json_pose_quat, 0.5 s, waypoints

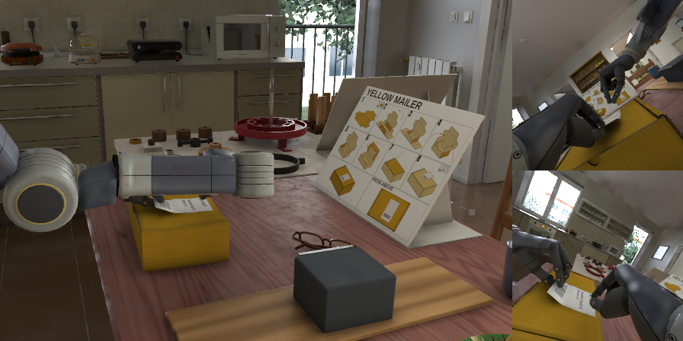R 528 57 874, -17 59 -79, 13 81 57, 0, tips 15 40 124, 17 52 126, 6 44 68, -10 41 60, -22 40 55. L 441 96 852, 74 2 -67, -67 -2 -74, 0, tips 15 -38 125, 21 -51 126, 4 -52 125, -13 -47 122, -27 -49 109. Base. Camera 344 -913 1219, 27 92 -30, 96 -28 1
{"right": {"position": [0.528, 0.057, 0.874], "rotation": [0.103, -0.033, -0.945, -0.307], "gripper": 0.000, "thumb": [0.015, 0.040, 0.124], "index": [0.017, 0.052, 0.126], "middle": [0.006, 0.044, 0.068], "ring": [-0.010, 0.041, 0.060], "little": [-0.022, 0.040, 0.055]}, "left": {"position": [0.441, 0.096, 0.852], "rotation": [0.289, -0.654, 0.638, -0.284], "gripper": 0.000, "thumb": [0.015, -0.038, 0.125], "index": [0.021, -0.051, 0.126], "middle": [0.004, -0.052, 0.125], "ring": [-0.013, -0.047, 0.122], "little": [-0.027, -0.049, 0.109]}, "base": [0.000, 0.000, 0.000]}

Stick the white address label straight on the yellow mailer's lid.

{"right": {"position": [0.530, 0.096, 0.844], "rotation": [0.103, -0.032, -0.946, -0.307], "thumb": [0.015, 0.043, 0.123], "index": [0.017, 0.048, 0.125], "middle": [0.006, 0.044, 0.069], "little": [-0.021, 0.040, 0.055]}, "left": {"position": [0.444, 0.096, 0.852], "rotation": [0.289, -0.655, 0.638, -0.284], "thumb": [0.016, -0.043, 0.123], "index": [0.021, -0.048, 0.124], "middle": [0.004, -0.050, 0.124], "ring": [-0.013, -0.045, 0.121]}}
